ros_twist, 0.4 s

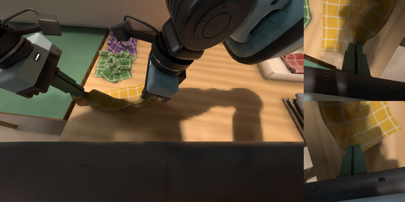R 361 14 961, 3 34 -94, 100 -9 0, 2. L 366 194 966, 3 -30 -95, -99 -12 1, 2. Base. Head 0 62. Camera 201 0 1218, 47 0 -88, 0 -100 0

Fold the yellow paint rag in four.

right_twist: {linear: {x: 0.026, y: -0.123, z: 0.118}, angular: {x: 0.03, y: -0.01, z: 0.03}}
right_gripper: {position: 0.002}
left_twist: {linear: {x: 0.026, y: -0.086, z: 0.124}, angular: {x: -0.03, y: 0.00, z: -0.13}}
left_gripper: {position: 0.000}
cmd_vel: {linear: {x: 0.000, y: 0.000}, angular: {z: 0.000}}
head: {pan: 0.00, tilt: 0.00}
